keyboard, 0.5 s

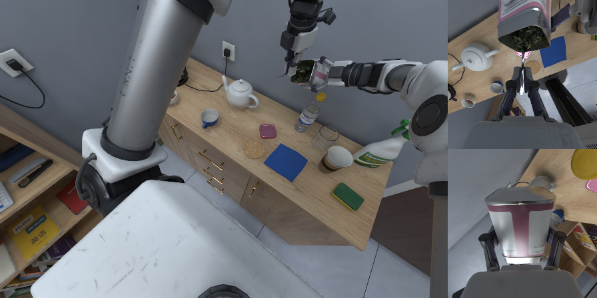R 306 390 535, -59 48 65, -16 72 -67, 73. L 216 341 494, 13 99 6, 41 0 -91, 6. Camera 673, 0 87 50, 100 0 0

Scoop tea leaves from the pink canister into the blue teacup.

R> x13 L> a32 f1 s14 i1 l3 x6
